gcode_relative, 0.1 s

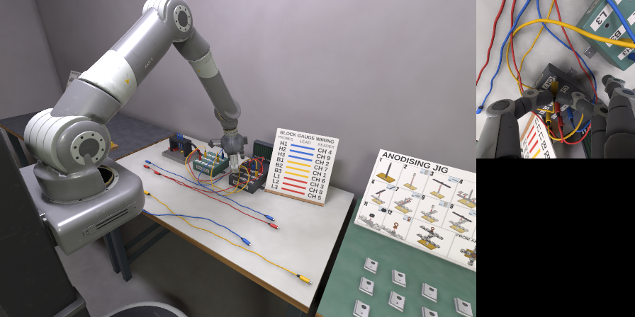R 668 23 84, 16 -8 -98, 78 62 7, 5, tips 0 -17 159, 30 94 177, 0 11 161, -30 95 176. Camera -100 -551 667, 70 52 -49, 61 -79 4

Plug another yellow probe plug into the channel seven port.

G91 G1 X0.0 Y0.0 Z0.0 A2.3 B2.4 C0.3 S0.0
